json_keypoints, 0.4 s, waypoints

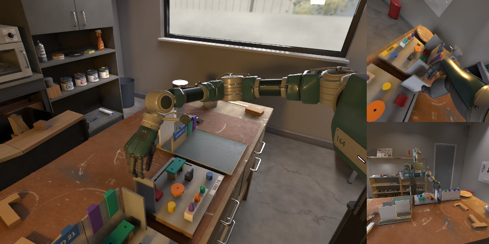R 644 -68 188, 5 1 -100, 47 88 3, 21, tips 15 29 125, 24 65 125, 6 65 125, -10 40 66, -21 39 59. Base. Camera 536 458 656, -2 -87 -49, -100 1 2
{"arm": {"points": [638.3, -69.6, 307.4, 634.7, -86.1, 186.9, 653.8, -50.0, 188.3], "thumb": [15.1, 28.8, 124.5], "index": [23.8, 64.8, 125.3], "middle": [6.2, 64.6, 124.9], "ring": [-9.6, 39.9, 66.1], "little": [-21.5, 38.5, 59.0]}, "base": [0.0, 0.0, 0.000]}

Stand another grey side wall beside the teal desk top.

{"arm": {"points": [623.2, -145.8, 331.6, 615.5, -159.7, 210.9, 642.0, -128.6, 212.5], "thumb": [15.2, 28.7, 124.6], "index": [24.0, 64.5, 125.3], "middle": [6.2, 64.7, 124.9], "little": [-21.3, 38.6, 58.6]}, "base": [0.0, -0.1, 0.000]}
